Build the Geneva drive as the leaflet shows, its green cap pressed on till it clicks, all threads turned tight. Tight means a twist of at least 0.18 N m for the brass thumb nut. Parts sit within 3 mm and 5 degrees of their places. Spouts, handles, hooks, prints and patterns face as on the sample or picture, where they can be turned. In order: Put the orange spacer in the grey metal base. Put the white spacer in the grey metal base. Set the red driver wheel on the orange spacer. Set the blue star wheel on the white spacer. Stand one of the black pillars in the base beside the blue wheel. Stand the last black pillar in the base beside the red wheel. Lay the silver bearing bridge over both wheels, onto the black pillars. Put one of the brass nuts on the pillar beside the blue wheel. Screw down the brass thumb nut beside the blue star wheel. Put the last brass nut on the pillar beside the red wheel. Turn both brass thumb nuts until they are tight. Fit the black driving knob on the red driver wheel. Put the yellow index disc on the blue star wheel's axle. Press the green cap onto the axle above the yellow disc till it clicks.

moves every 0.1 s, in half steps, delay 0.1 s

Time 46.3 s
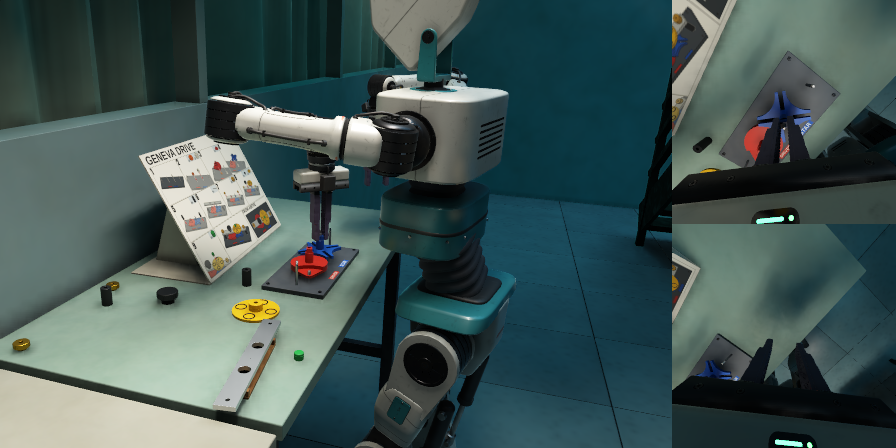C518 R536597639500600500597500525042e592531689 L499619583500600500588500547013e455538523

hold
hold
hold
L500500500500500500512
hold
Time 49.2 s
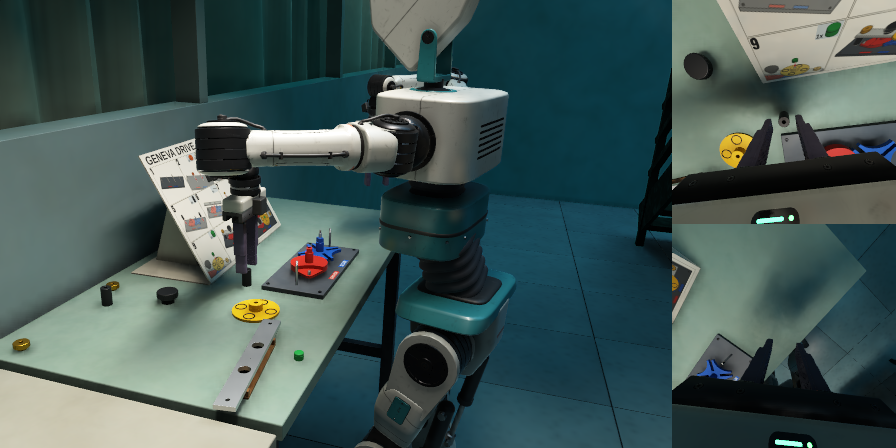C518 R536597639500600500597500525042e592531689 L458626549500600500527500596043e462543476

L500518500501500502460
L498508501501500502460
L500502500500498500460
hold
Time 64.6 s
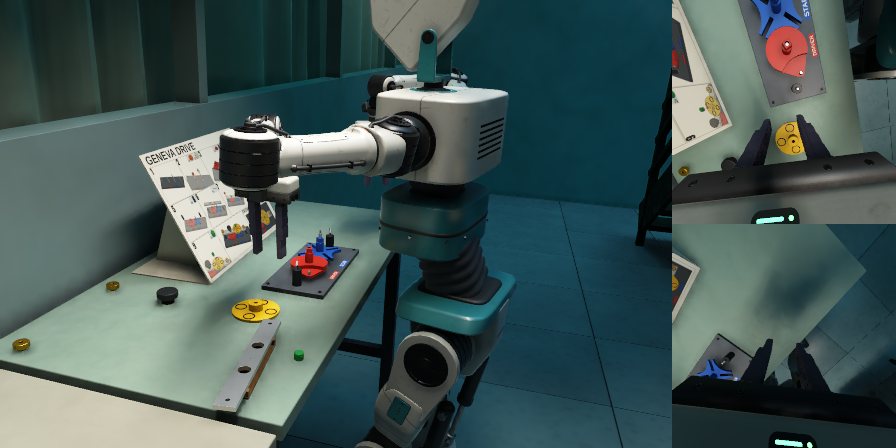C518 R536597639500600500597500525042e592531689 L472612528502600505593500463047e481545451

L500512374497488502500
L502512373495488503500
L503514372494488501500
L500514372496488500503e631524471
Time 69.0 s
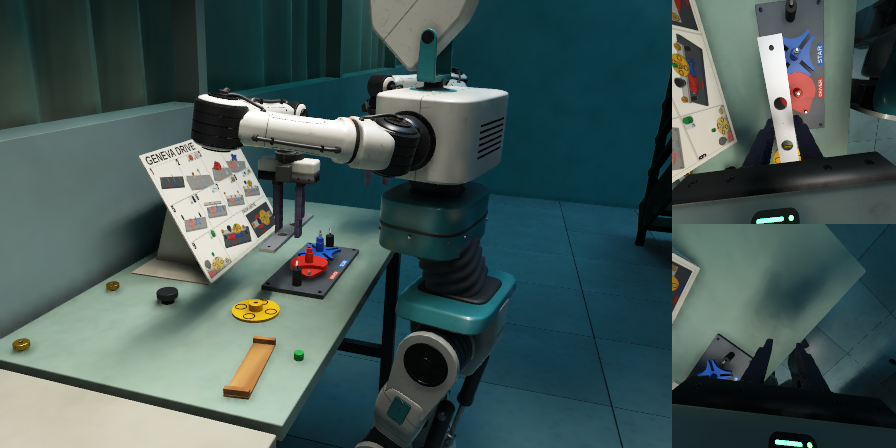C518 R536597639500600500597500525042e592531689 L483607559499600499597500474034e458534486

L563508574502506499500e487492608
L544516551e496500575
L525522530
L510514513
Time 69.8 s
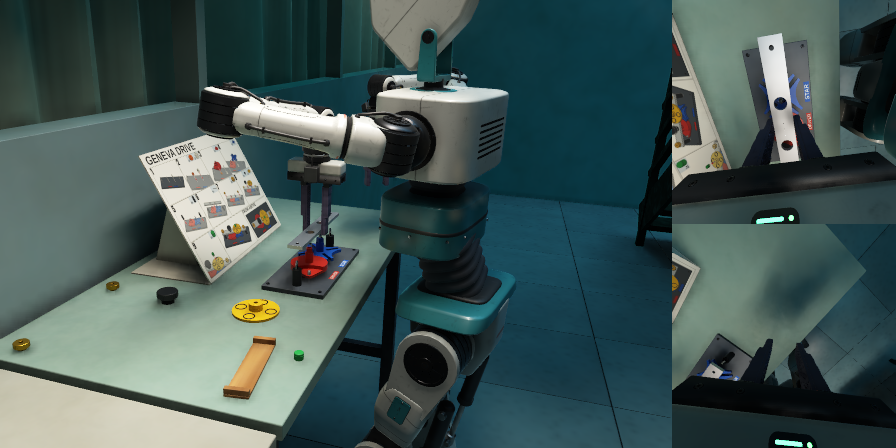C518 R536597639500600500597500525042e592531689 L496612574500600500596500471034e455533512

L499506498
L499514498
L500524500
L501530502
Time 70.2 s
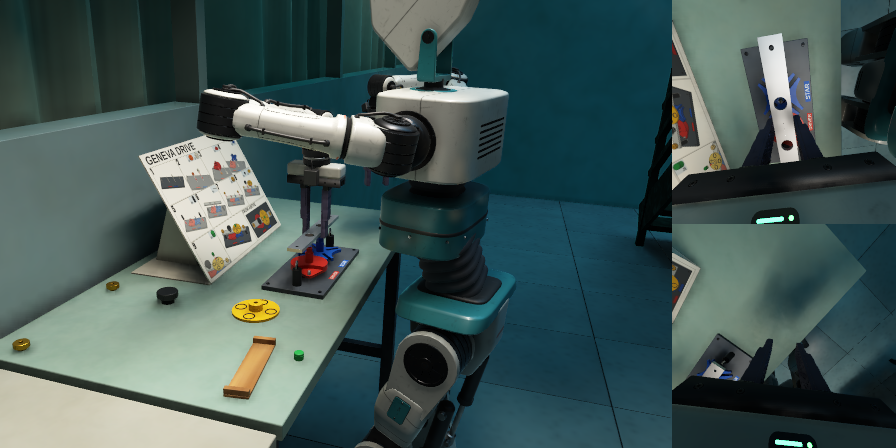C518 R536597639500600500597500525042e592531689 L496614574500600500596500471034e455534512

L500532500
L499528498
L498520501
L500510500
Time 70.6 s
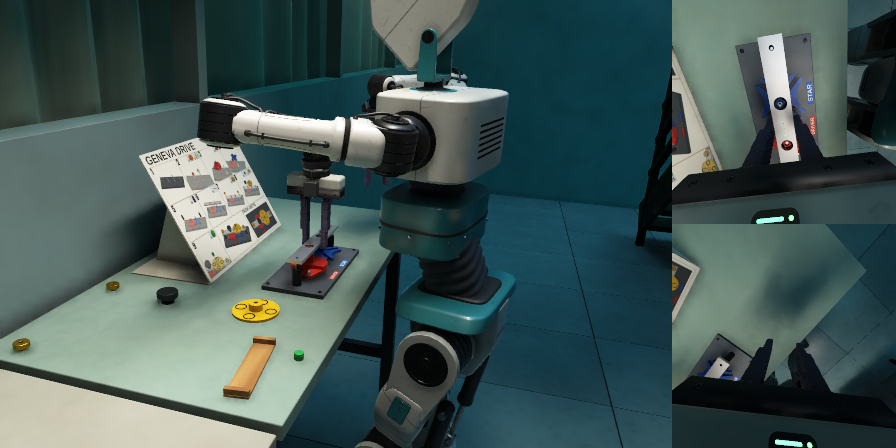C518 R536597639500600500597500525042e592531689 L496621574500600500596500471034e454538513

L500502500
L500500500
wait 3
L500502500
L500510500
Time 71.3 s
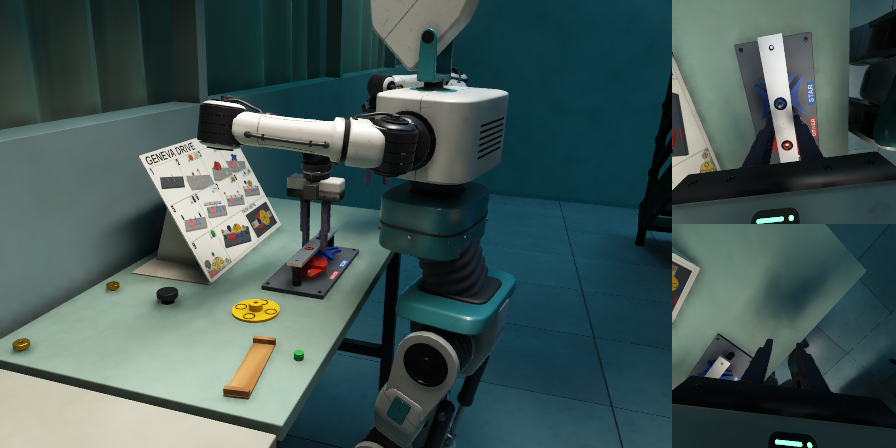C518 R536597639500600500597500525042e592531689 L496622574500600500596500471034e454540513

L500518500
L500514500
hold
hold
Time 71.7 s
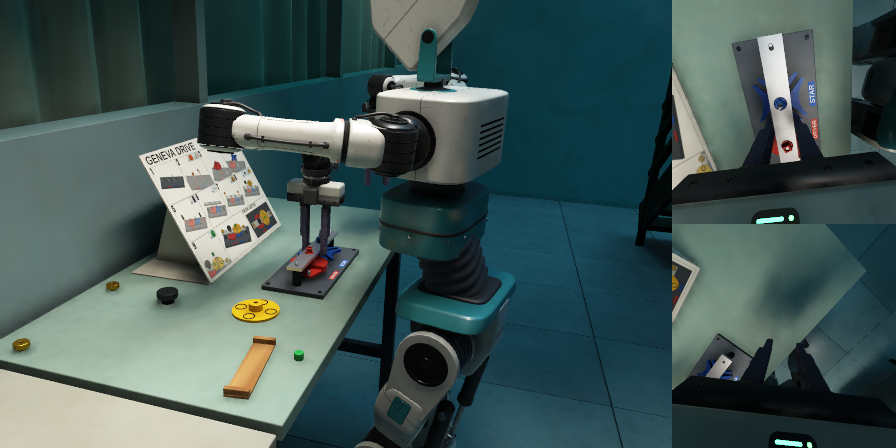C518 R536597639500600500597500525042e592531689 L496625574500600500596500471034e454541514

L500500500498500501512
hold
L500500500
hold
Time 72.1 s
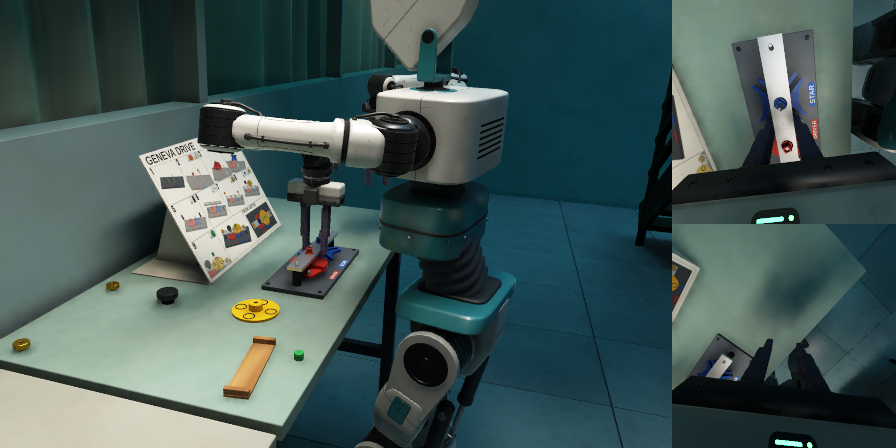C518 R536597639500600500597500525042e592531689 L496625574500600500596500471034e454541514

hold
hold
L500494500
L497464502500496500500
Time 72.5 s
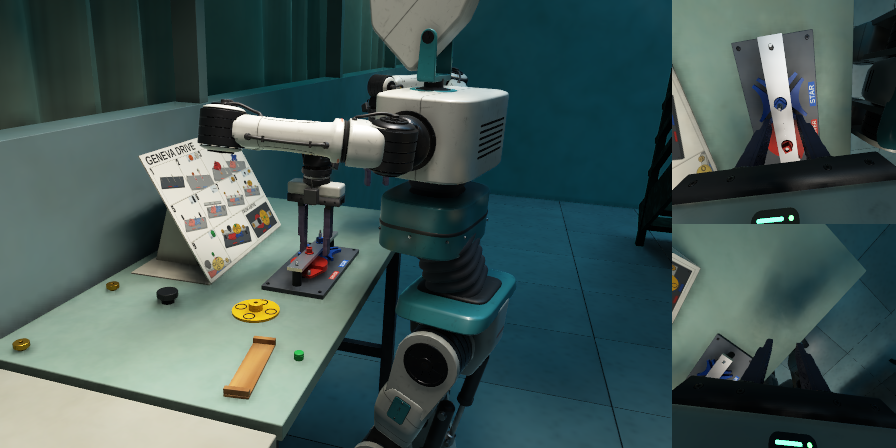C518 R536597639500600500597500525042e592531689 L496624574500600499596500471046e454541514

L492436502502484499500e503460482
L486448504506450499500e504468475
L476476503509418499500e501488467
L444496484510410501500e503502438
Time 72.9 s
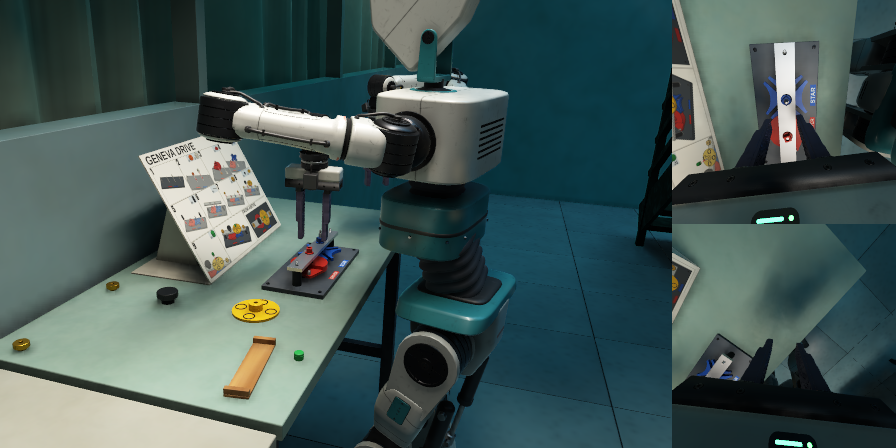C518 R536597639500600500597500525042e592531689 L494615574500600501599500489046e455535511

L413504463508422502500e508508407
L398504446507444500500e517512388
L393504438504466502500e524512392
L390506433501476502500
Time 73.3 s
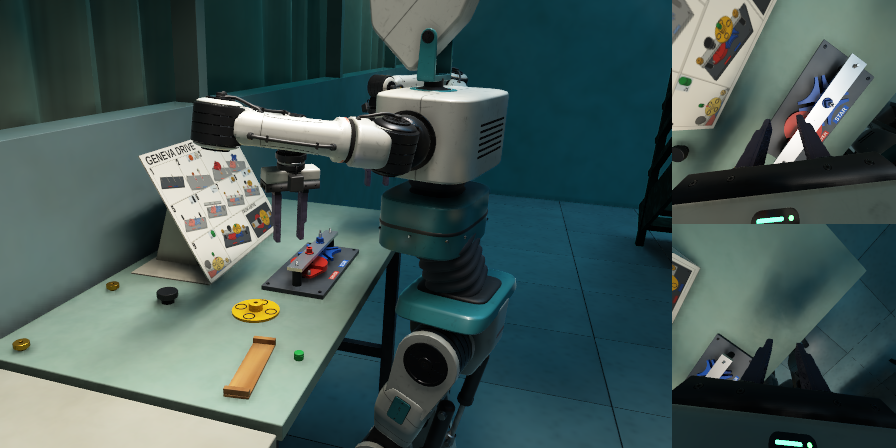C518 R536597639500600500597500525042e592531690 L477615568497600507589499545046e456537492

L390506433501478502500
L392504432501478502500
L392504432500478504500
L391506434500476504500e523502461
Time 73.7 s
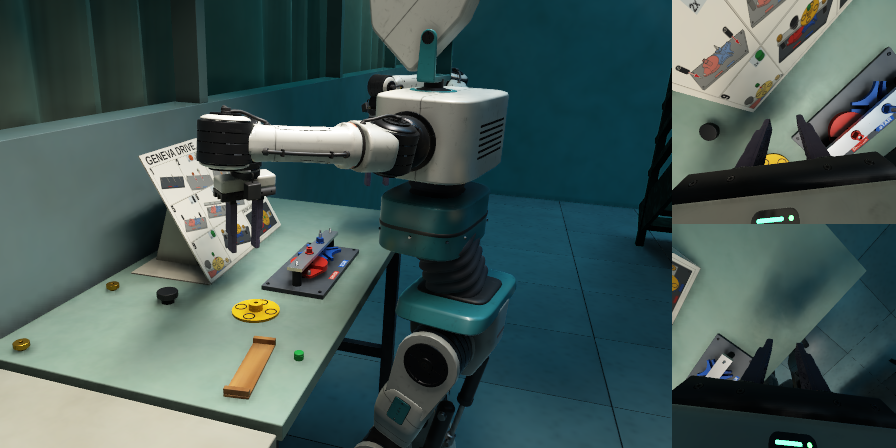C518 R536597639500600500597500525042e592531689 L453616553495600508580499560046e464540473

L391506434502476503500
L390504433502478503500
L390504433499476503503
L389504435500474504500
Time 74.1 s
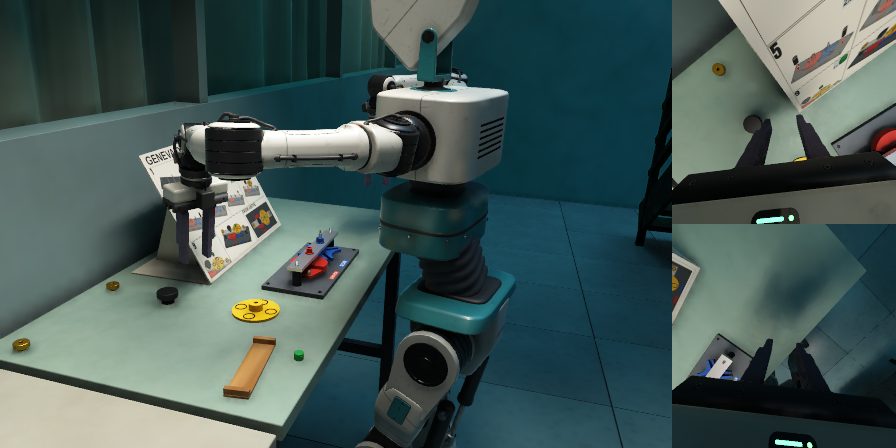C518 R536597639500600500597500525042e592531690 L429617537492599509568499574046e468542465

L389506443500476504500
L383508460500480504500
L379508488499486503500e459498571
L388514527e452500599
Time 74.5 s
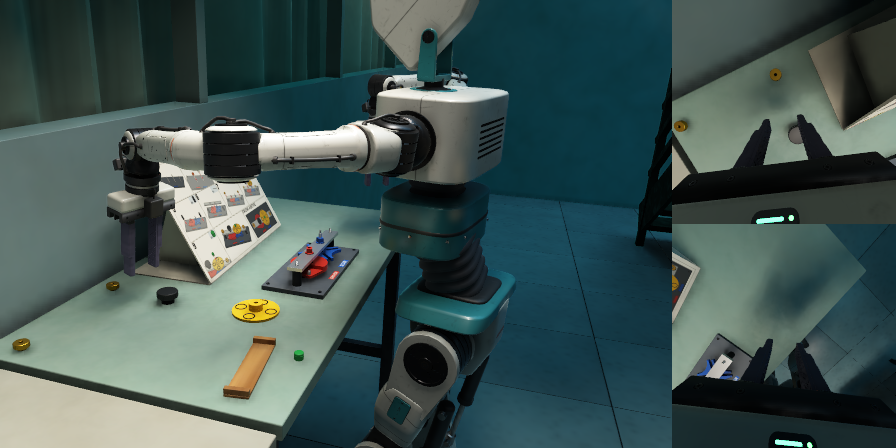C518 R536597639500600500597500525042e592531689 L400619524489599507552499585049e463543473

L408516560e454512614
L453522570e470512590
L491522563
L505512539
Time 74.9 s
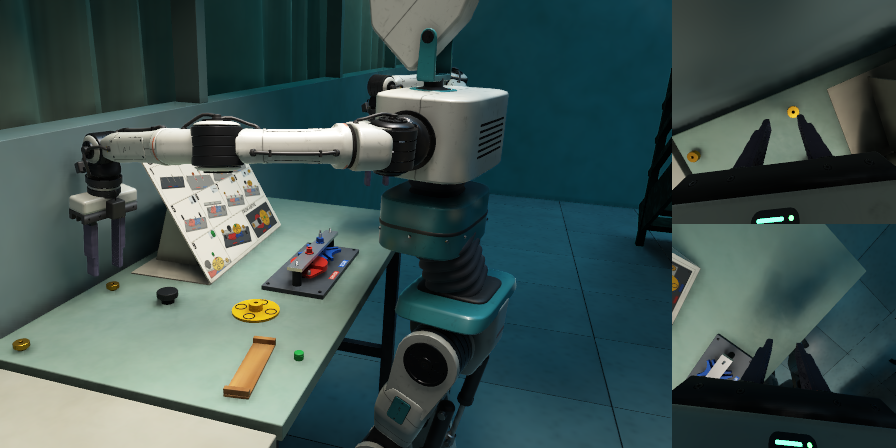C518 R536597639500600500597500525042e592531689 L385622533489599507551500586049e456545490

L502506515
L500502504
hold
hold
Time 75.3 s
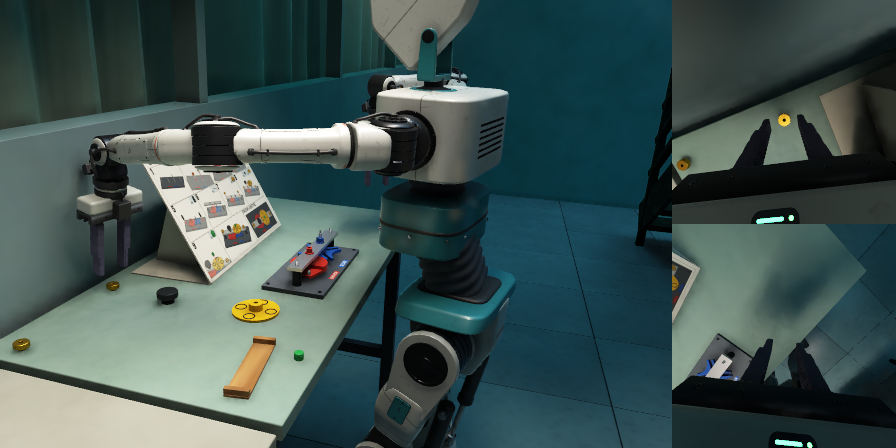C518 R536597639500600500597500525042e592531689 L386624538488599507551500586049e456545493

hold
L500518500
L500536500
L500542500
L500536500501500502500
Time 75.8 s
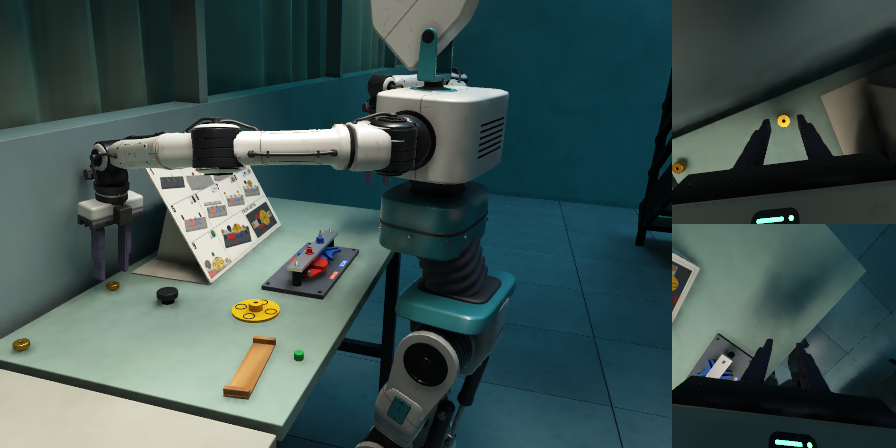C518 R536597639500600500597500525042e592531690 L386629538488599507551500586049e455548494

L500526500
L499516498
L498508501
hold
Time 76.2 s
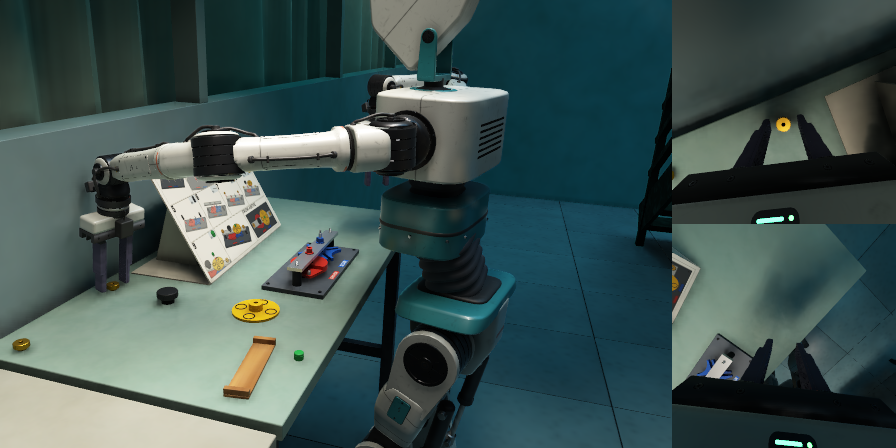C518 R536597639500600500597500525042e592531690 L385634538488599507551500586049e456550494

L500500500
L499500498500500500460
L499500498500500500460
L502500499500500500460
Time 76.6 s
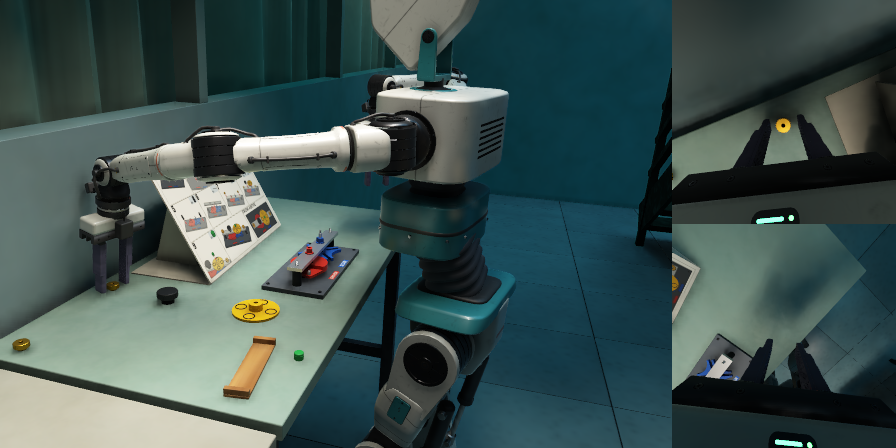C518 R536597639500600500597500525042e592531690 L385634538488599507551500586049e455550494

hold
hold
L498500501500500500469
hold
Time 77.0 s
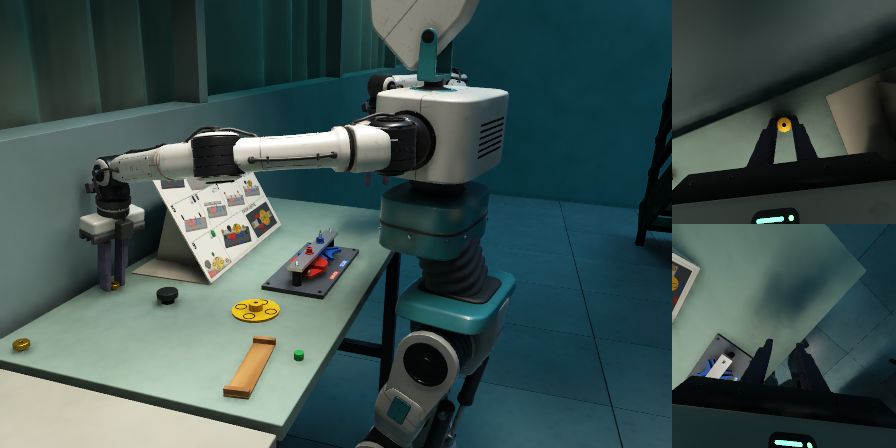C518 R536597639500600500597500525042e592531690 L386634538487599507551500586025e456550494

hold
hold
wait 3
L518480480
L538460459
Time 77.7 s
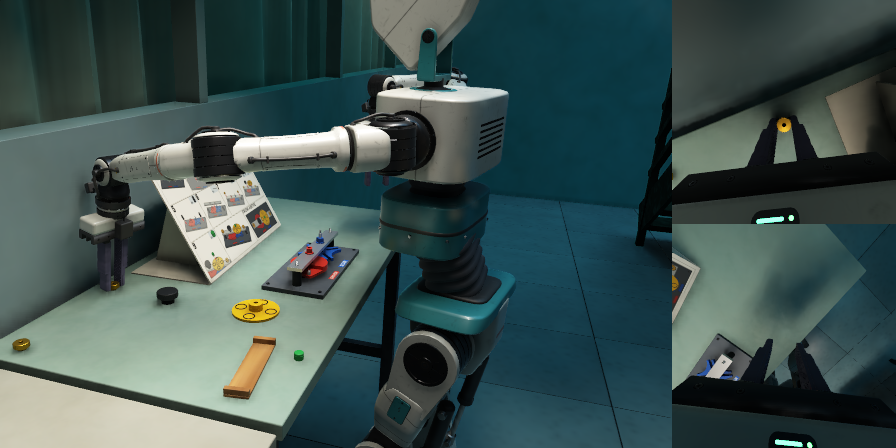C518 R536597639500600500597500525042e592531690 L386634538488599507551500586025e456550494

Re500502500 L560456436e532468402
L578466423e548474390
L596472438
L606474467501504497500
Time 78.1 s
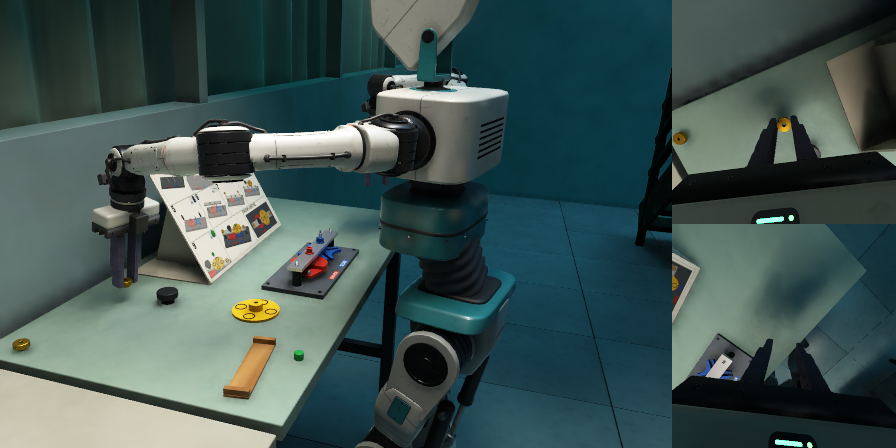C518 R536597639500600500597500525042e592531690 L400625524486599507551501586025e463545473

L605478517498514497500
L601484556498524497500
L595486578499526498500
L594488584501524497500e486488520
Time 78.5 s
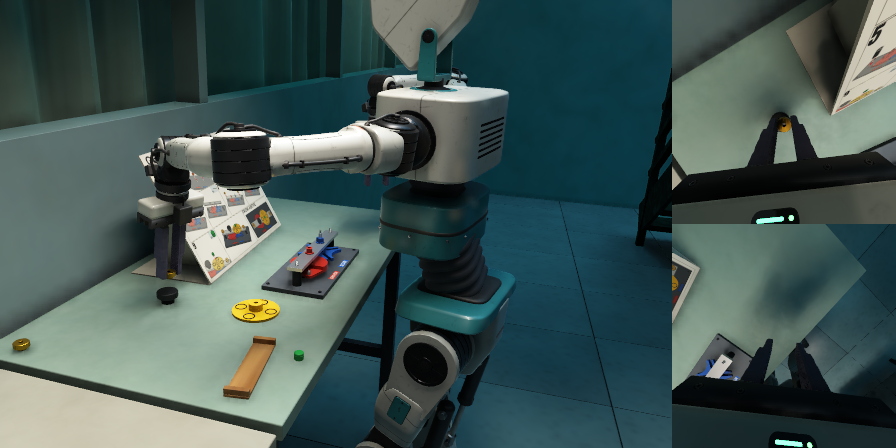C518 R536597639500600500597500525042e592531690 L426621532488599508563501578025e471544461

L592490585501522497500
L592488587502522499500
L592488587502522499500
L592490585502522499500
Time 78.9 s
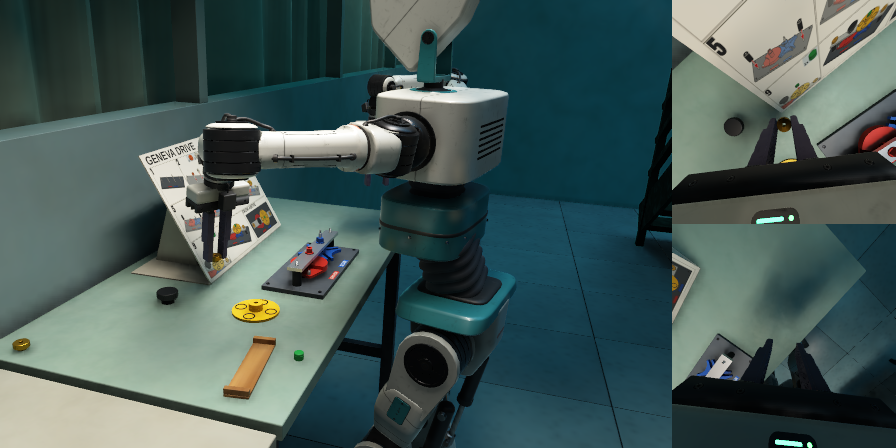C518 R536597639500600500597500525042e592531689 L446618551490599510575501566025e465542470

L592488585501520497500e464484573
L591488583499520498500e464480584
L591490583500522500500e468484591
L590490584502522499500e474490597
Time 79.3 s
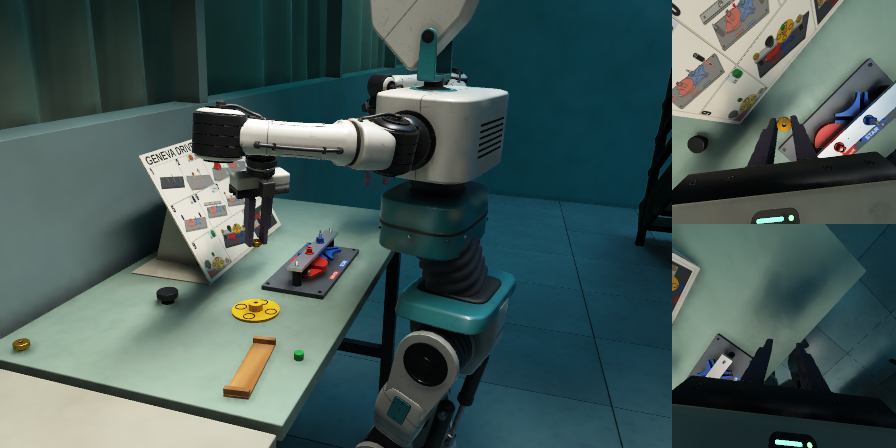C518 R536597639500600500597500525042e592531690 L466616569492599511585501553025e457538489

L591488586502522499500e481486609
L592488585502522499500e490488616
L591488583502522499500e500490617
L590488581501520497500e509488613
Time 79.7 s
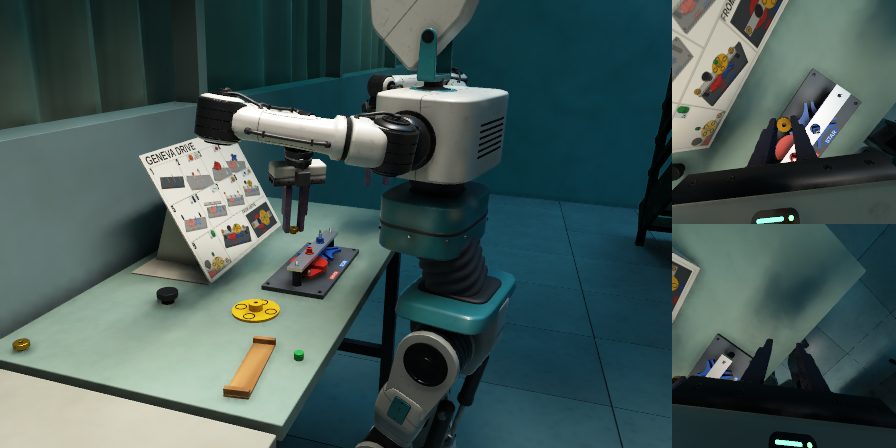C518 R536597639500600500597500525042e592531690 L484613586493599513592501540025e454536508

L585492577502522499500
L574498570502522499500
L552510548502514499500
L530518527
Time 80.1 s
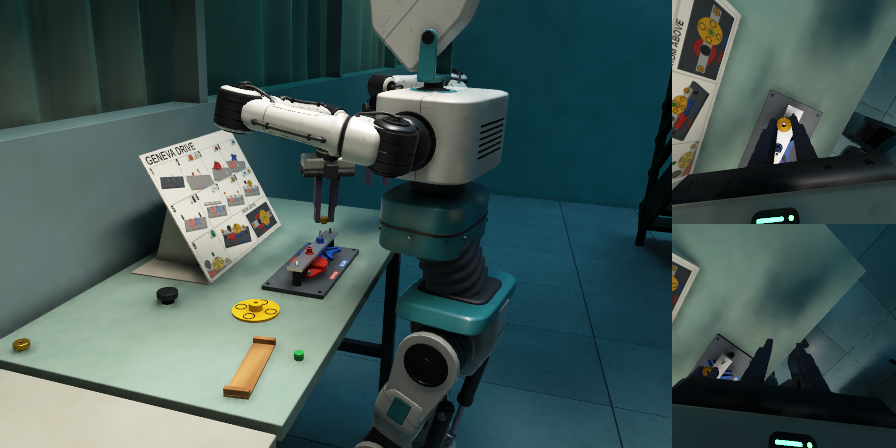C518 R536597639500600500597500525042e592531689 L502612602496599513597501525025e458534532

L512514512
L502504503
hold
hold
hold
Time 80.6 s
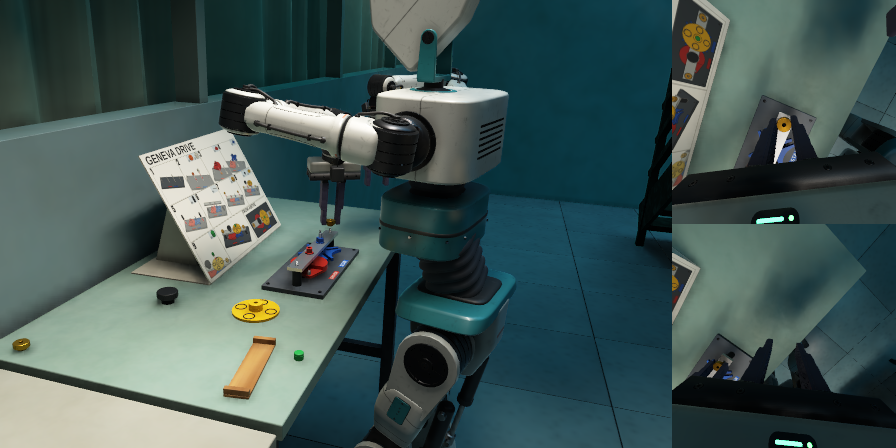C518 R536597639500600500597500525042e592531689 L504615604496599514597500524025e460536537

L500502500
L502504499
L502512499
L500516500
L500518500
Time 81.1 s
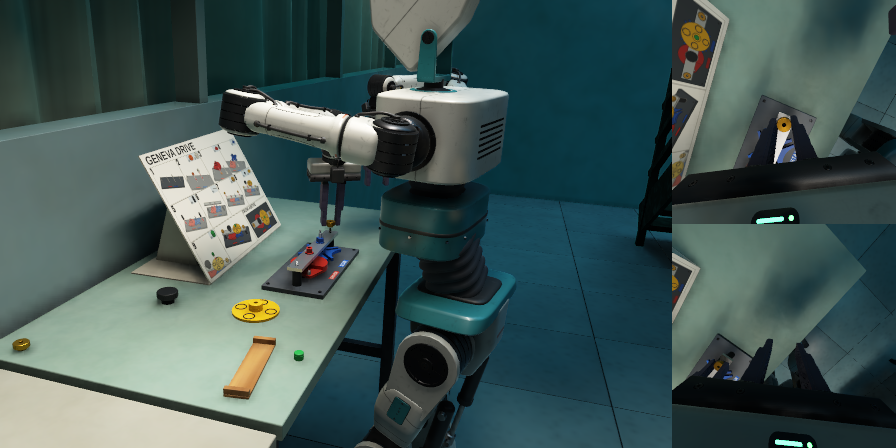C518 R536597639500600500597500525042e592531689 L505617604496599514597500525025e459537538

L500518500
hold
hold
L499506503
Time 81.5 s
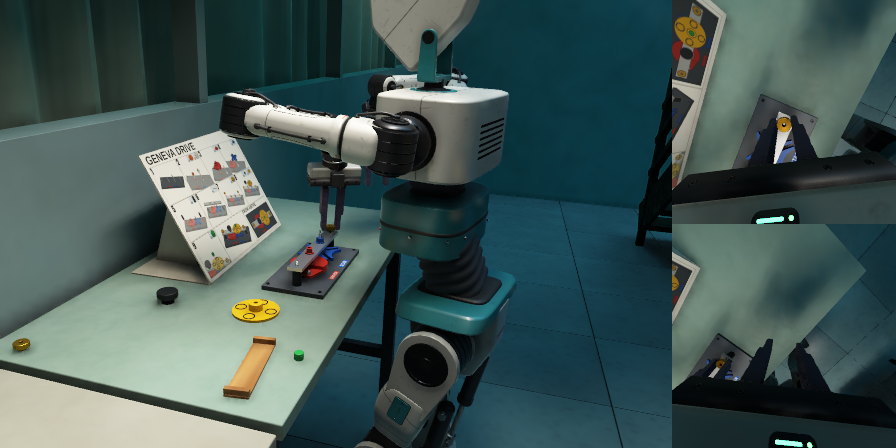C518 R536597639500600500597500525042e592531689 L504618604496599514597500525025e459538538

L499504503
L499502503
L499502503500500500512
hold
L499500503
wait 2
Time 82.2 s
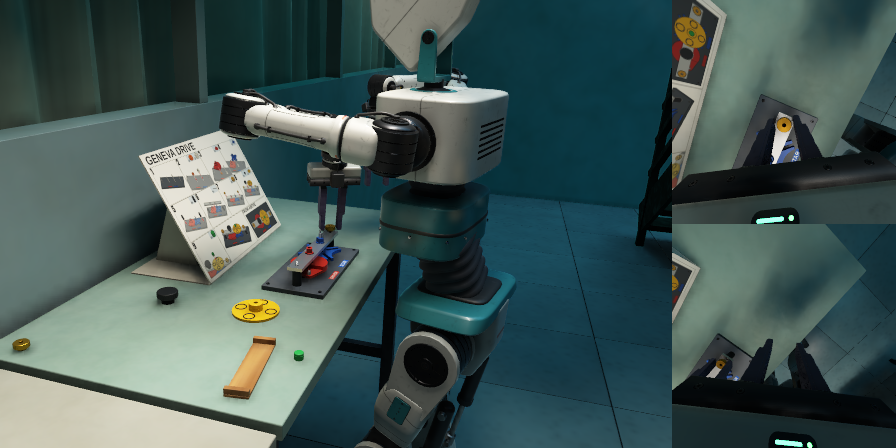C518 R536597639500600500597500525042e592531689 L504618604496599514597500525037e459538538

hold
L499494498
L498462497
R498498497500498500500 L489430490500498500500e497454476
R485486483500490500500 L461428462503490501500
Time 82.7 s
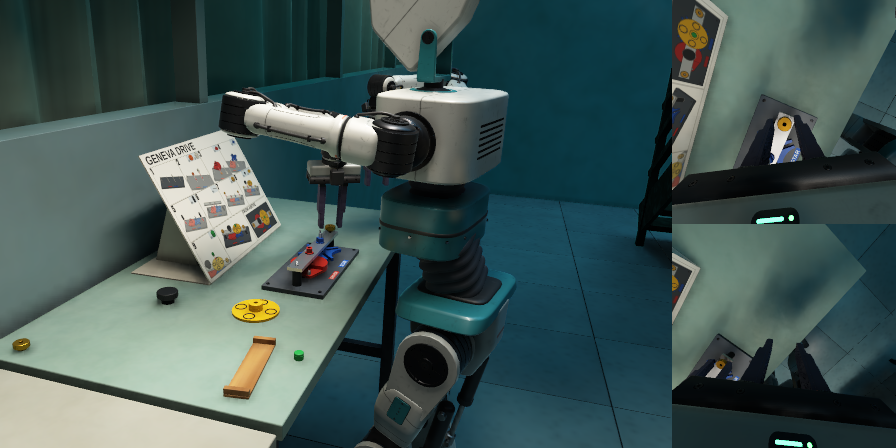C518 R536597639500600500597500525042e591531689 L504613603496599514597500525037e459533535

R471476466500478500500 L434448437503480501500
R464486459500446500500 L417478419503476501500
R464504459500412500500e436494489 L411502413503474501503
R459518455500398500500e423500483 L409512414503474501500
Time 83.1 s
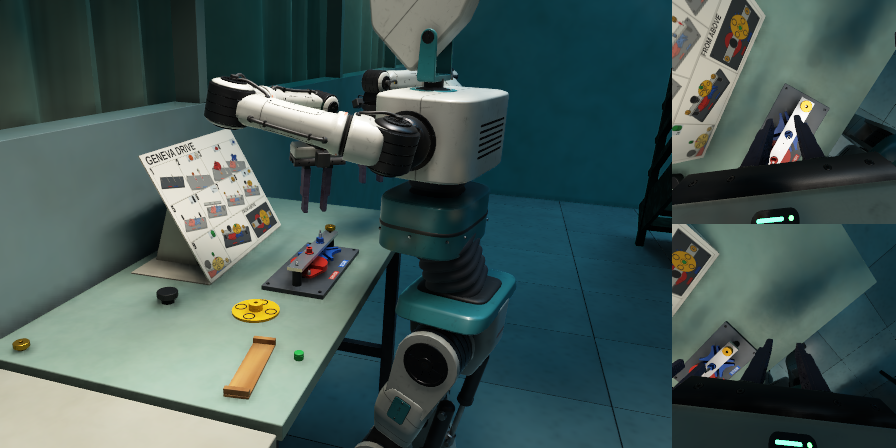C518 R530594632500600500585500553042e578528687 L489604589493598516592500539037e455532510

R451524445500398500500e409508475 L408514413502474503500
R444526438500398500500e405512470 L408512413502474503500
R446526437498396501500e410514463 L408512413502474503504
R448526440498396501500e418520460 L408512413502474503500
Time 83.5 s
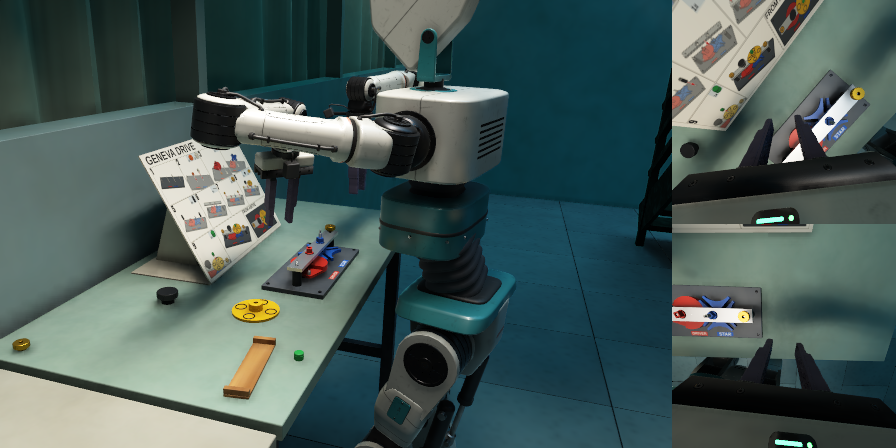C518 R519599619501600500521500598042e558530681 L469606570489598517583500556041e459536482

R450526444499398503500e427522460 L408512413502474503500
R457524451499400503500e440520461 L408512413502474503500
R465524460500410500500e454518469 L408512413502474503500
R472532468500446500500 L410512412502474503500
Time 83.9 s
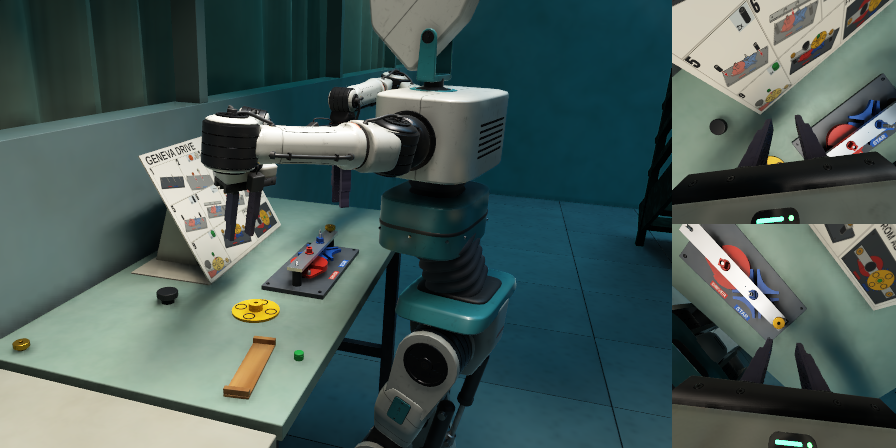C518 R508605607500600500447500585042e544534672 L448609550484597517570499572041e470541463

R476538472498482501500 L408510413500474504503
R486526485 L408510413500474504500
L408512413502474503500
R500500500 L410512412500474504500
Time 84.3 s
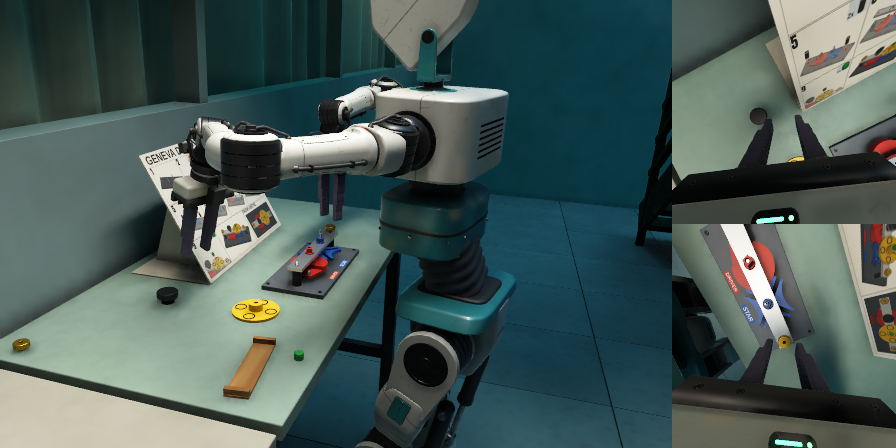C518 R504611603501600500434501575042e540538669 L431611533479597515556500583041e476544455

L410510412500474504500
L408510413501474506500
L408512413501474506500
L408512413500474504500
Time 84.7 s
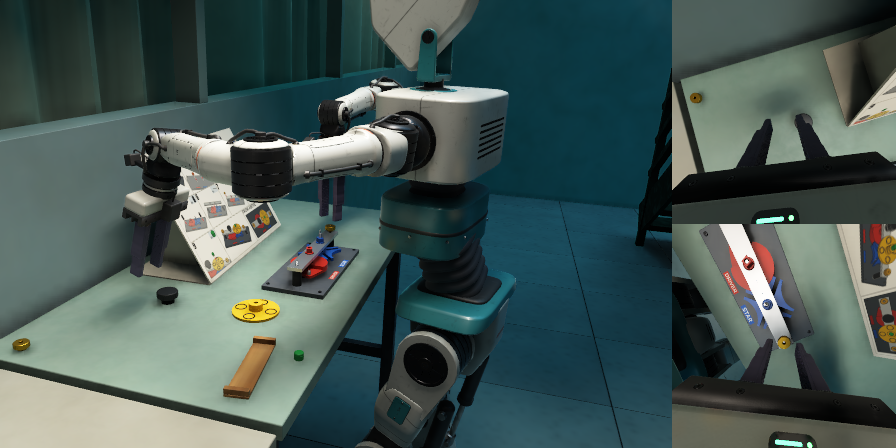C518 R504611603500600500435501576042e540538669 L410614513474596511539500592044e480546452

Re500502500 L408510413500474504503e485494514
L408510413501474506500e480494521
L408510413500474507504e472496528
L409514414499472505500
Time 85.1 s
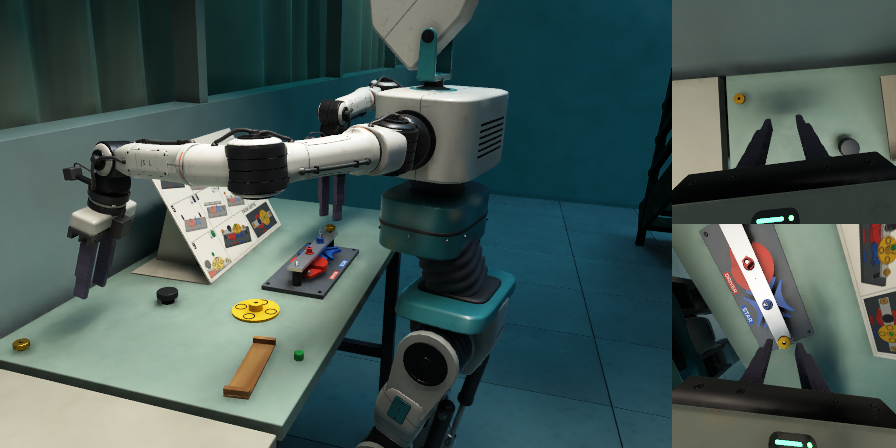C518 R504611603500600499435501576042e540538669 L388617490469595506517499598048e475545456

L415516420500472507500
L437526442499482505500
L459530466
L478520487499498503500
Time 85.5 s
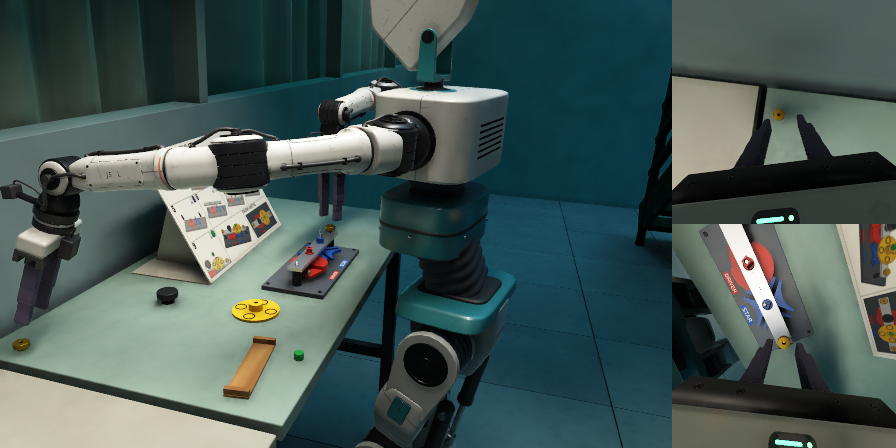C518 R504611603500600500435500576042e540538669 L373621476466594501502500600048e469546463

hold
hold
hold
R500520500 L494518501
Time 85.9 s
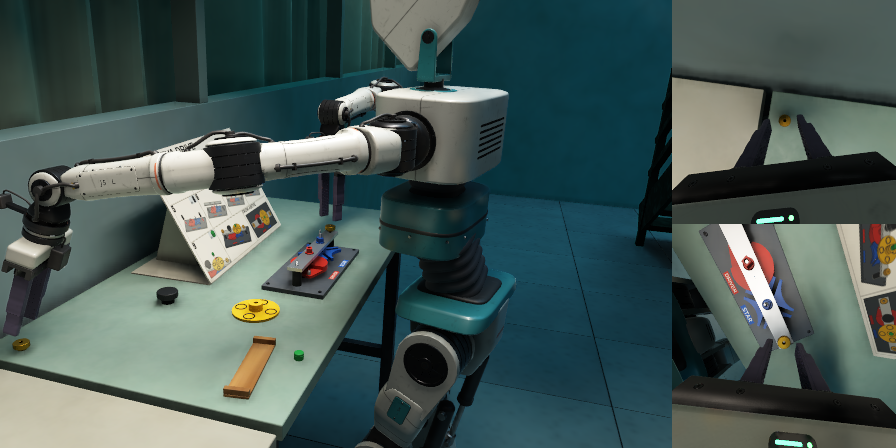C518 R504611603500600500435501576042e540538669 L371624474465594501501500600048e468548465

R500540500 L491536501
R500540500 L492542502
R500526500501498502460 L493536500
R502512499501498502460 L496526500
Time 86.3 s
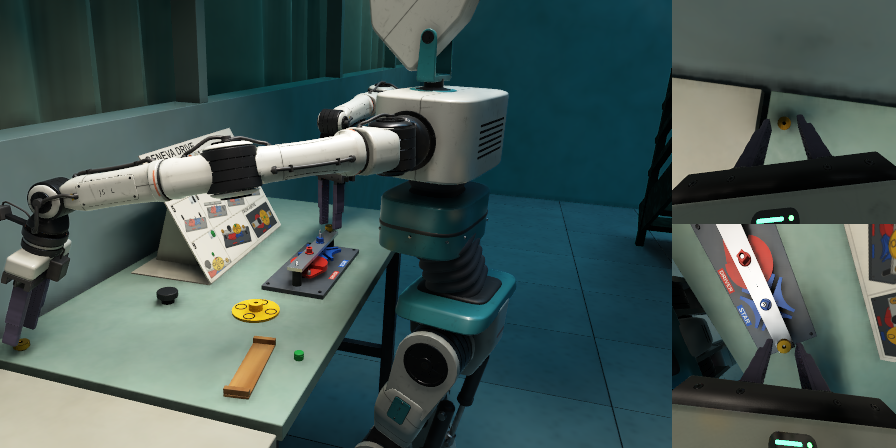C518 R504618603500600500435500576042e539542669 L369631474465594500501500600048e465551469

R500504500500500500460 L498518501
R500500500500500500464
hold
hold
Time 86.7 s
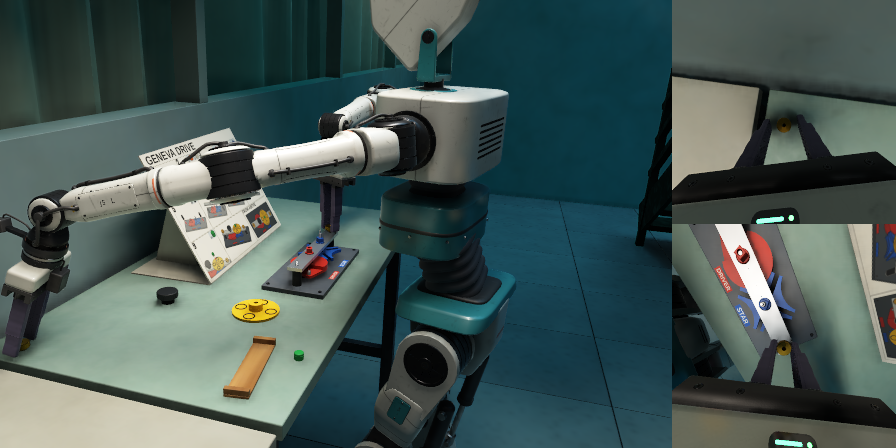C518 R504619603500600500434500575025e539542669 L369634474465594500501500600048e465552470

L502500499500500500460
L502500499500500500460
L500500500500500500460
hold
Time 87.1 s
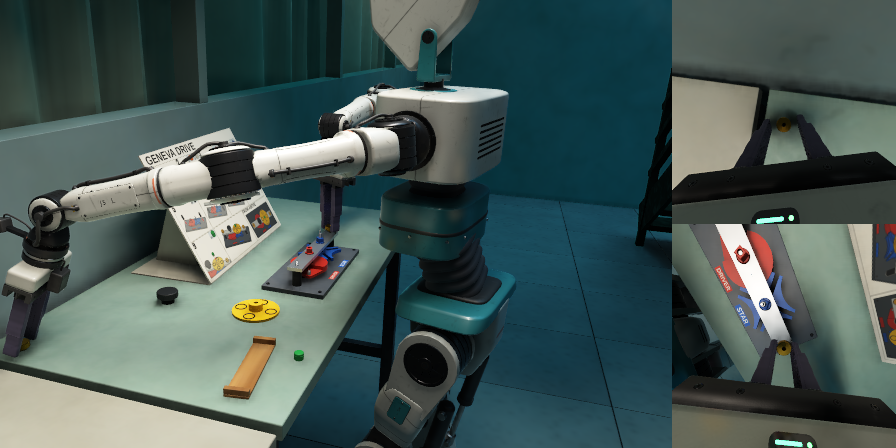C518 R504619603500600500434500575025e539542669 L369634474465594500501500600048e465552470

hold
L500500500500500500469
hold
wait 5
L522480510
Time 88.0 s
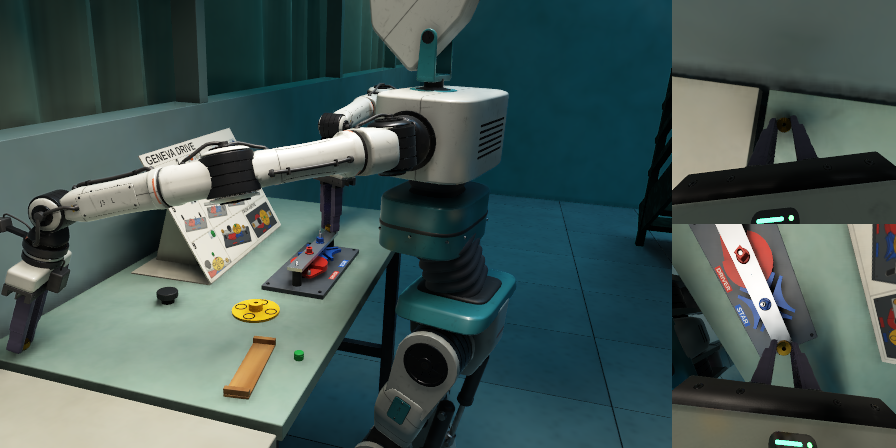C518 R504619603500600500434500575025e539542669 L369634474465594500501500600025e465552470

L547462521
L571460530
L585470538
L596474543
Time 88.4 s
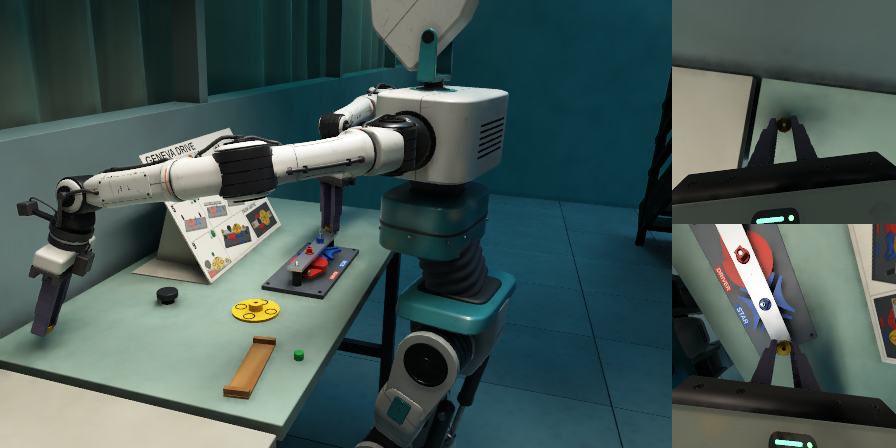C518 R504619603500600500434500575025e539542669 L380627479465594500501500600025e473548459

L605474547
L608476552
L605478556501502497500
L604482561501530497500
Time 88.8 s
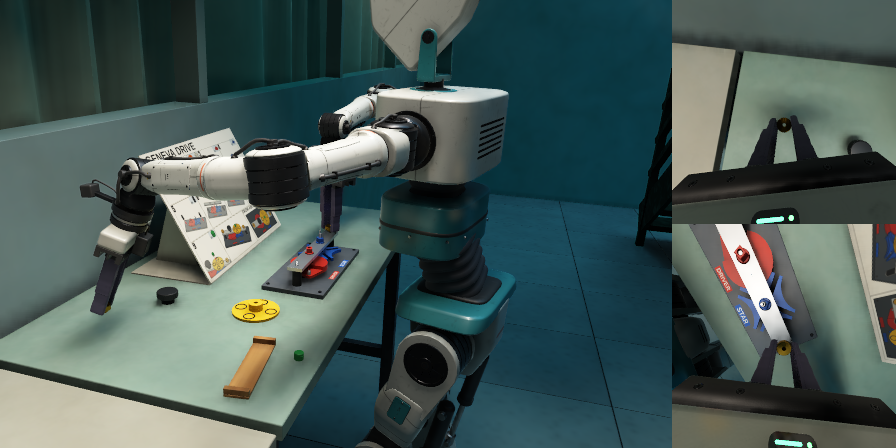C518 R504619603500600500434500575025e539542669 L403621490464593500501500600025e486547447

L603486567501568497500
Re498500501 L603488571501584497500e549510473
L602488574501584497500e540512481
L603488576499582498500e528510488
